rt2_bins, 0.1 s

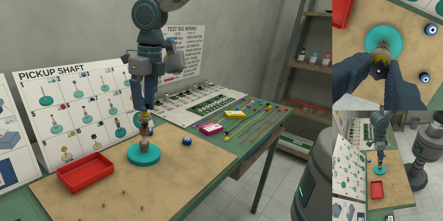R 620 121 986, 0 0 -100, -12 -99 0, 24. Base. Camera 283 630 1248, 43 -80 -41, -87 -50 6

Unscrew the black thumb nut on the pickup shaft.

0 129 128 128 129 127 130 204 128 128 128
